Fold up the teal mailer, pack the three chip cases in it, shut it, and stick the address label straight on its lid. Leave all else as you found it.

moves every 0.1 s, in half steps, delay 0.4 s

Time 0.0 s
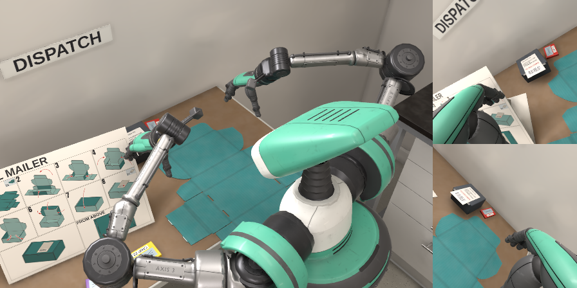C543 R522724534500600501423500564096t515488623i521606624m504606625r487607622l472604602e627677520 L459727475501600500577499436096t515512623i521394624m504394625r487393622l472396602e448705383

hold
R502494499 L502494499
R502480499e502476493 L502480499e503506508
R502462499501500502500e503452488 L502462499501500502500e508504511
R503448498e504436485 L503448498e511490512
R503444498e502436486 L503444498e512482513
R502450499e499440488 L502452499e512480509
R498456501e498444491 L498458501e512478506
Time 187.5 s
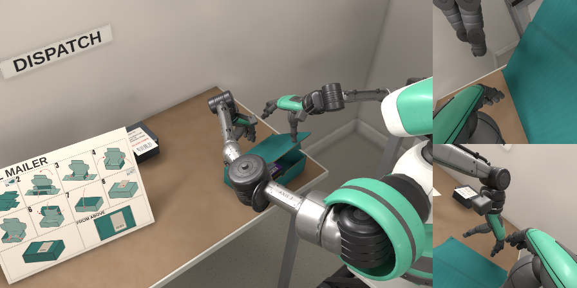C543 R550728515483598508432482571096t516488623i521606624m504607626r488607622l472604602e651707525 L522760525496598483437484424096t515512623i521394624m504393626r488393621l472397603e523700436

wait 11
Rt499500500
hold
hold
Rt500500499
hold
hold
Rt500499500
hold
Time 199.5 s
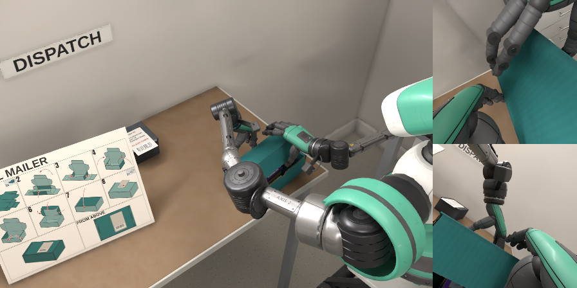C543 R550749514455581538447441561096t514486622i521606624m504607626r488607622l472604602e662721518 L524764522495598483437484424095t516509623i521404627m504393626r488393621l472397603e521703433

Ri500481504m499481501r499481503l497484507 Li500500501
Ri500481503m500483500r499481501l499487505 Li500502501
Ri500484501m500484499r500484499l501490502 Li500501500
Rm500485499r501487498l501494501 Li501500500
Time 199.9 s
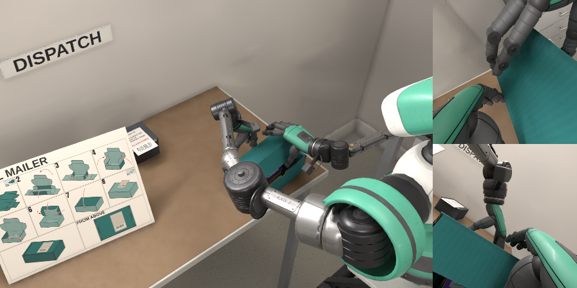C543 R550749514455581538447441561096t514486622i521605624m504605626r488605622l471603602e662721518 L524764522495598483437484424095t515508623i521403626m504393626r488393622l472397603e521703433

Ri500493499r501491498l501497500 Li501498499
Ri500494499l501497500 Li501498499
Ri500495499l501496500 Li501498499
Ri500495498 Li501499500
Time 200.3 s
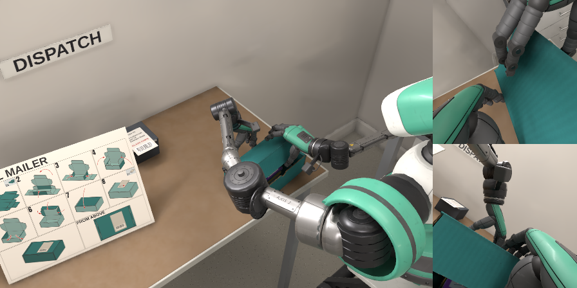C543 R550749514455581538447441561080t514487622i521583628m504581626r487581624l469586610e662721518 L524764522495598483437484424095t515508623i520404627m504393626r488393622l472397603e521703433

Rl501496499 Li501499500
Ri500498499l501496499
Rl501496499 Li501501501
R500500500499498498500
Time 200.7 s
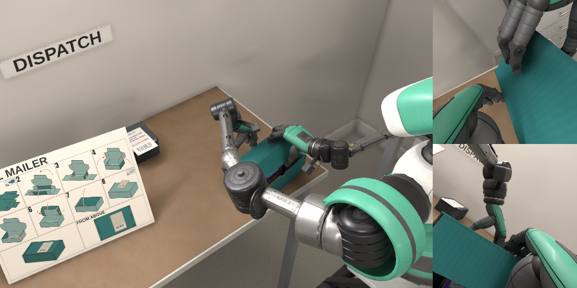C543 R550749514455581538447441561071t514487622i521574627m504571626r488572622l471579610e662721518 L524764522495598483437484424095t515508623i521402626m504393626r488393622l472397603e521703433

R499502498492496493500 Li501501500
R497506500486494488500e497482512 Lt501500500i501500500
R497508502483494483500 Lt500503501i501498499
R495512504480496480500m501499499 Lt500503500
R495516504479498478500i500498500m501497499r500498499 Lt500503500i501498499
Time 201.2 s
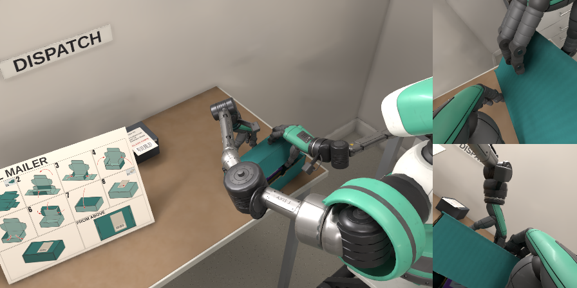C543 R550749514455581538446442561070t514487622i521571625m504571626r488572622l472574609e662721518 L524764522495598483437484424095t515508623i521402627m504393626r488393622l472397603e521703433

R495520504478498477500i499496500m501494499 Lt500502499i501498499
R495518504479498478500i499494500m501492499r500496498 Lt500502500i501499500
R498514501481500481500i499494500m500491499r500498499 Lt500501500i501500501
R502510499485500486500 Li501501501
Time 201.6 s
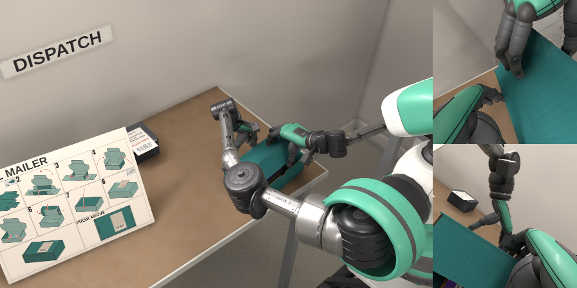C543 R549751514465590525437457565074t515485622i521573626m504574625r488573622l472574609e661717521 L524764522495598483437484424096t515511623i521402626m504393626r488393622l472397603e520703433

R505510494486500488500 Li501500500
R508510491488498487500i501505500m499505501r500502501
R510512490488498487500m498507501 Li500496499
R507512490484498485500m498510501r500502501 Li500493498
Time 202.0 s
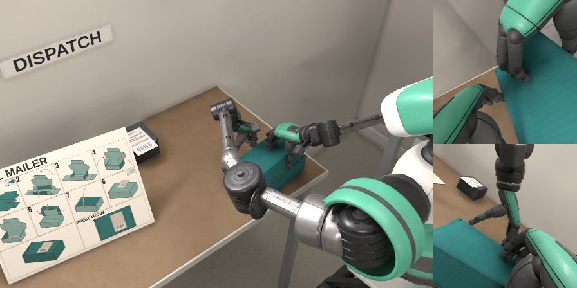C543 R549754514477596514432474569068t515486622i520568626m505569625r488570620l472574609e657715522 L524764522495598483437484424096t515513623i521401626m504393626r488393622l472397603e520703433

R507514492483500483500
R503516498481500481500m500503500e481490504 Li500496499
R500518500480498480500m502497500
R500514500481498481500
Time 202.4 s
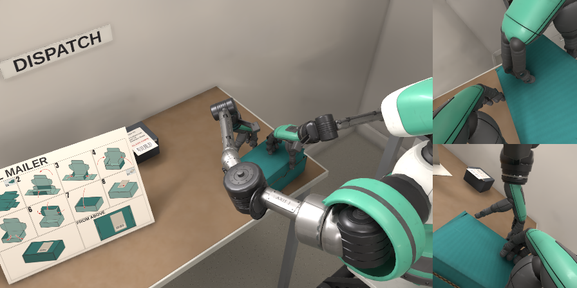C543 R550756512485599505429486570067t515488623i521570626m504572625r488571621l472574609e656715522 L524764522496598483437484424096t515513623i522401626m504393626r488393622l472397603e520703433

R499512498484498485500
R500508500490500490500
hold
Rm500499501
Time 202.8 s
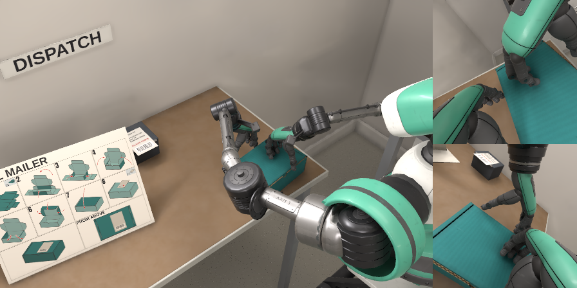C543 R552758511498600492428505569071t515489623i521571626m503578625r488572621l472574609e652713523 L524764522495598483437484424096t515513623i522394624m504393626r488393622l472397603e520703433

Ri500499500
R502506496 L500498500
R502494496i500499499 L496490498500498500500
R504476499 L489476495502494499500
R509448508 L481442484504496499500
R516430518i500501500 L473414470507502500500
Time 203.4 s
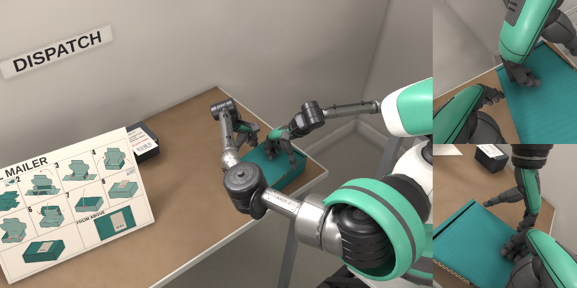C543 R551759511506599485428514568069t515489623i521571626m504574625r488572621l472574609e649712523 L524764522495598483437484424096t515513623i522394624m504393626r488393622l472397603e520703433

R525432534i500501501 L462412448510506497500e446474433
R533446545 L456430426515508494500e441486409
R539460553 L451446409517510493500
R538470552 L453460408517510493500
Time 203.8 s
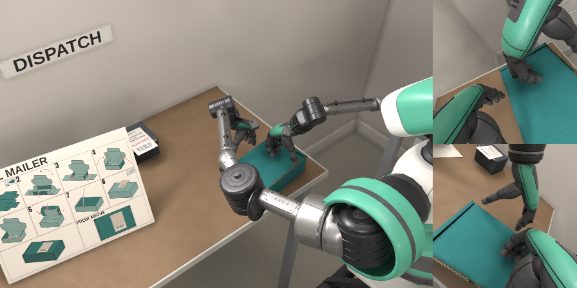C543 R552754512506599484429515568068t515489623i521570625m504574626r488572621l472574609e650711524 L522758521496599484439485422096t515513623i522394624m504393626r488393622l472397603e517702430

R525482534 L469480438
L488494477503502498500
hold
R501502502
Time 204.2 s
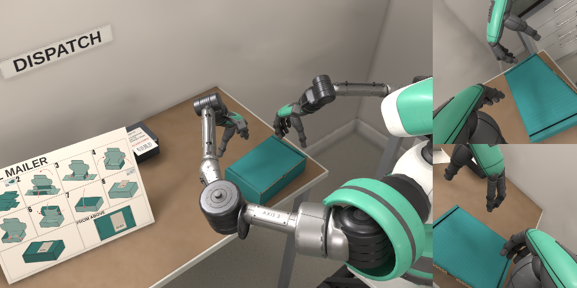C543 R559742521506599485429515568069t515489623i521571626m504574626r488572621l472574609e657705526 L513742507498600495434495425096t515513623i522394624m504393626r488393621l472397603e505698412

hold
hold
hold
R499500498
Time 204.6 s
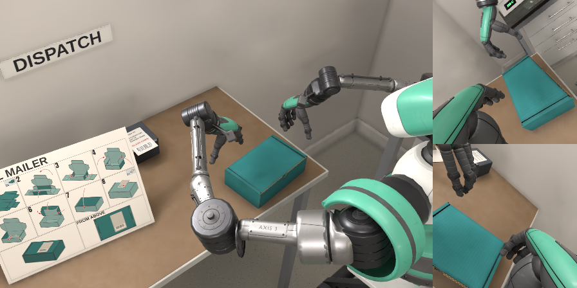C543 R562740525506599485429515568069t515489623i521571626m504574626r488572621l472574609e660704526 L509739499500600500433500426096t515513623i522394624m504393626r488393622l472397603e503699403

R499500498
hold
hold
hold
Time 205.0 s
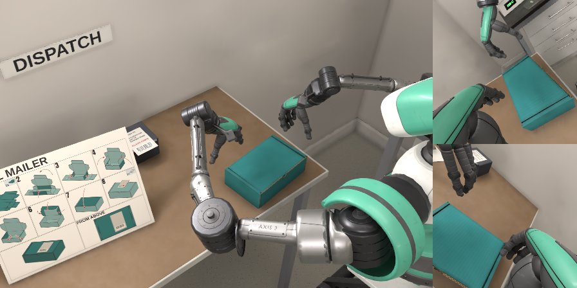C543 R562740525506599485429515568069t515489623i521571626m504574626r488572621l472574609e661704526 L509739500500600500433500426096t515513623i522394624m504393626r488393622l472397603e503699403

B502502500
B508508500
B513513500
B514513500
B508508500
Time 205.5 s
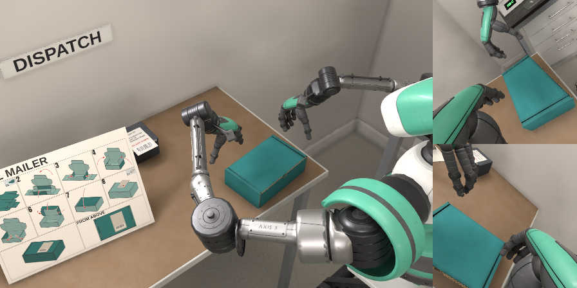C543 R562740525506599485429515568069t515489623i521571626m504574626r488572621l472574609e660704526 L509739500500600500433500426096t515513623i522394624m504393626r488393622l472397603e503699403

hold
hold
hold
hold
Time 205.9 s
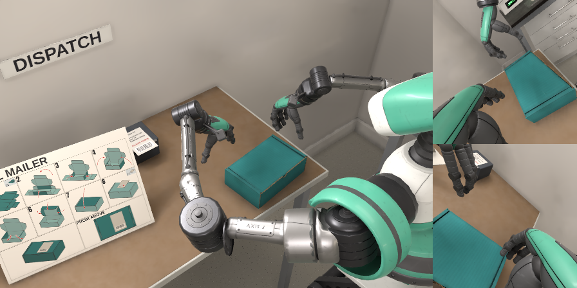C543 R556740525506599485429515568069t515489623i521571626m504574626r488572621l472574609e655704527 L503739500500600500432500426096t515513623i522394624m504393626r488393622l472397603e497699404

hold
hold
hold
hold
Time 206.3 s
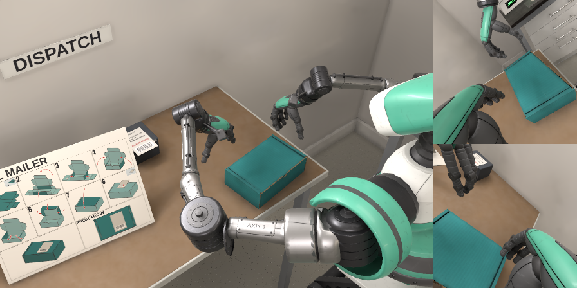C543 R557740525506599485429515568069t515489623i521571626m504574626r488572621l472574609e654704527 L504739500500600500432500426096t515513623i522394624m504393626r488393622l472397603e496699404

hold
hold
Li499500500m500501500
Li498500500m499514500r500507501l500499500
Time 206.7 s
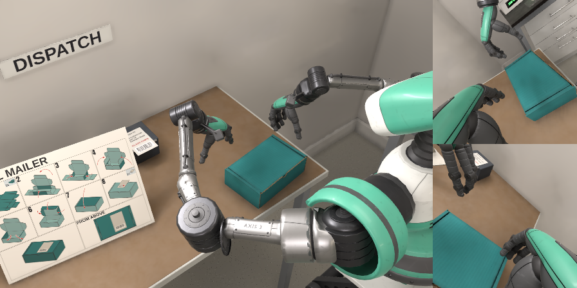C543 R555740525506599485429515568069t515489623i521571626m504574626r488572621l472574609e654704527 L502740500500600500433500426096t515513623i522394624m504393626r488393622l472397603e496699403

Li496500500m500540489r500533498l501517506
Li495500499m501557466r501562474l505548500
Lm502547452r502557453l507563474
Lm502524461r501533448l505546453
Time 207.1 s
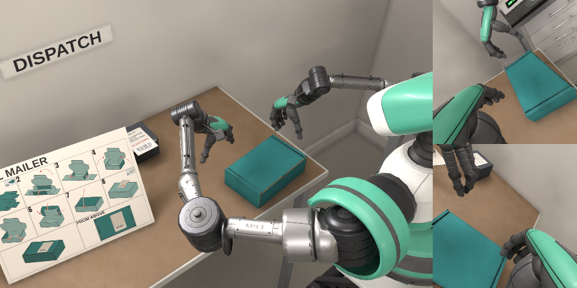C543 R555740525506599485429515568069t515489623i521571626m504574626r488572621l472574609e654704527 L503739500500600500433500426096t515513623i521394624m504393626r488393622l472397603e496699404

Li499499500r501508469l502518458
Lm501501494r501501488l500500480
Lm500500497r500499497l501500497
L500500500502498499500t500498501i499508502r500500498l501500497
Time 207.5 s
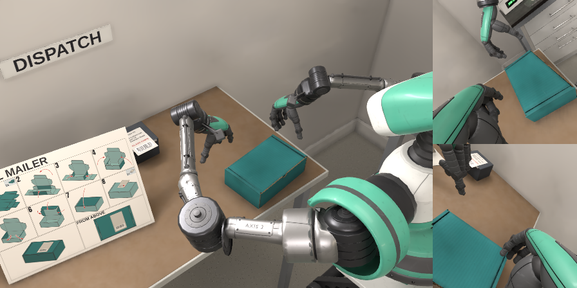C543 R555740525506599485429515568069t515489623i521571626m504574626r488572621l472574609e654704527 L503739500500600500433500426073t515513623i516395624m505454587r489458588l478454593e496699403

L491500502510488500500t500492502i500512502
L480500503522478499500t500488501i500511501
L473500500529470499500t500488501i500511500
L471500501529468499500t500489500i500511500
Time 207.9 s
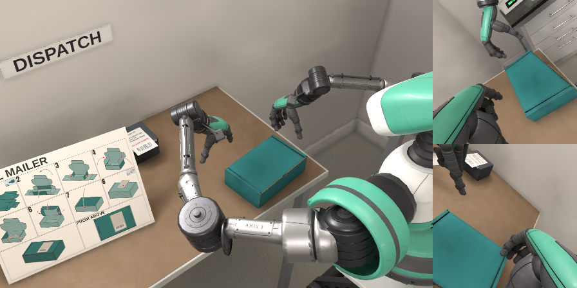C543 R555740525506599485429515568069t515489623i521571626m504574626r488572621l472574609e654704527 L503739500500600500433500426072t515513623i515394624m506456575r490460567l479461563e496699403

L471500501529470499500t500489500i500512500
L471502504529470499500t500489500i500512500
L470504502529470499500t500489500i500512500
L470506502529468499500t500490500i500511500
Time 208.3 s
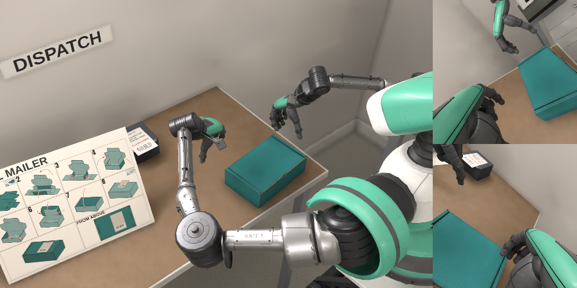C543 R555740525506599485429515568069t515489623i521571626m504574626r488572621l472574609e654704527 L499740501500599513444510418055t515501625i515407625m506456574r490460566l479461560e495701395

L468506504529468499500t500490500i500505500
L466506505529468499500t500491500i500504500
L464508504529470499500t501494499i501510498r500500499
L466510505529470499500t500501500i500502500
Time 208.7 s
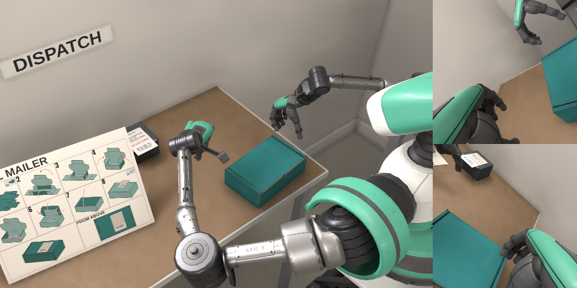C543 R555740525506599485429515568069t515489623i521571626m504574626r488572621l472574609e654704527 L492740502494594535466531411032t515487625i515424625m506456574r490460566l479461560e495704384

L466510505530470500500t500498500i500502500
L468510506532470499500t501484497i501512497m500500498r500499498l500499498
L462514506530468498500t500499500i500498500m500500501r500500501l500499500
L456518505529466499500t499501500m500500501r500500501l500500501
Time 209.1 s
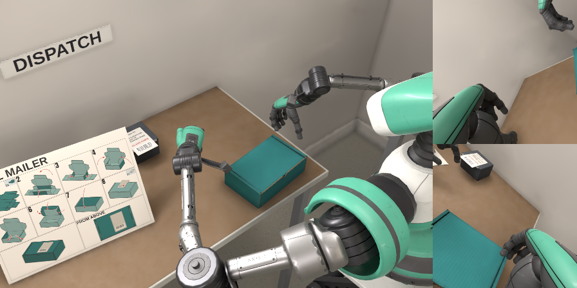C543 R555740525506599485429515568069t515489623i521571626m504574626r488572621l472574609e654704527 L484741504485585551486549414018t515477624i516433625m506456574r490460566l479461560e496707377

L455522506527466500500t499507501i499491502
L455526506527466500500
L454532509529466499500
L453538510529466499500
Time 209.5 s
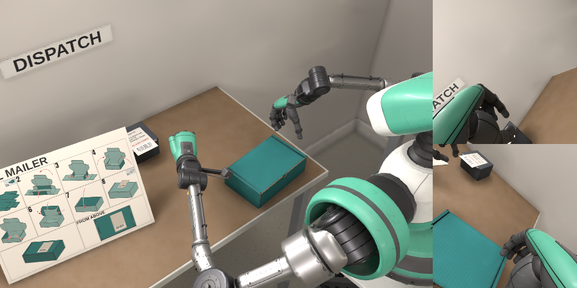C543 R555740525506599485429515568069t515489623i521571626m504574626r488572621l472574609e654704527 L477743506473572564504567426010t516471623i516437624m506456574r490460565l479460559e504722375

L453548514526468498500
L454556521523472498500
L459556532517480500500
L466552538510486500500
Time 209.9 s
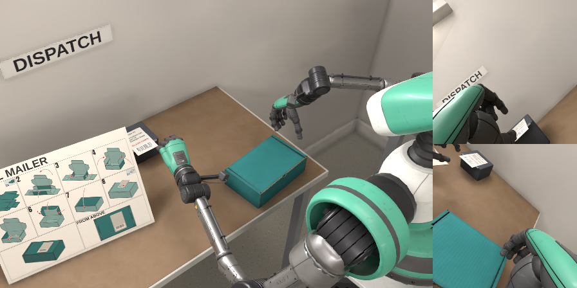C543 R555740525506599485429515568069t515489623i521571626m504574626r488572621l472574609e654704527 L466748508458558570520581445018t515476624i515430626m506456574r490460566l479461560e524743384

L477532527
L492512513
hold
hold
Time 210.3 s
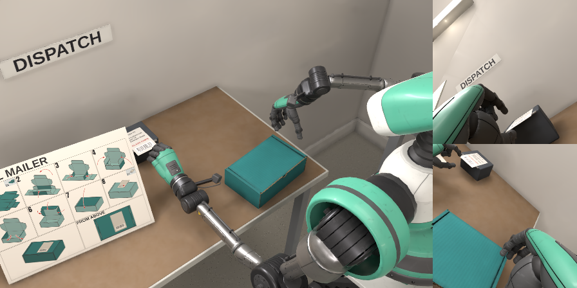C543 R555740525506599485429515568069t515489623i521571626m504574626r488572621l472574609e654704527 L456758512447548570528588462018t515476624i515430626m506456574r490460566l479461560e538748401

L483502520t500498500i499502500
L466506542t500495500i499505500
L466504542i500505500
L478502528500500500500t500496500i500506500
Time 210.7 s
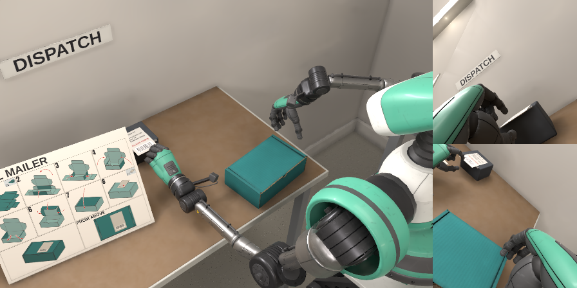C543 R555740525506599485429515568069t515489623i521571626m504574626r488572621l472574609e654704527 L454761515445547569529588463018t515476624i515430626m506456574r490460566l479461560e538746408

L489498513t500497500i501506500
Lt500497500i500506500
Lt500497500i501506500
Lt500497500i501506500
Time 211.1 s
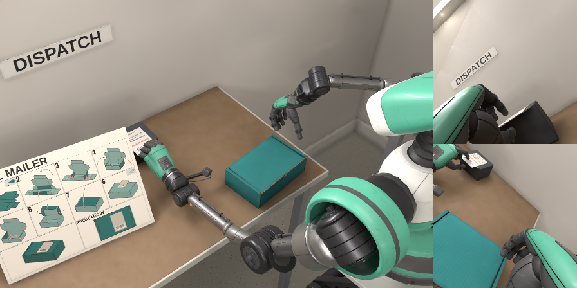C543 R555740526506599485429515568069t515489623i521571626m504574626r488572621l472574609e654704527 L448763521445547569529588463011t515472624i515434626m506456574r490460566l479461560e532740416

Lt500496500i501506500
Lt500496500i501506500
Lt500496500i501506499
Lt500496500i500502499
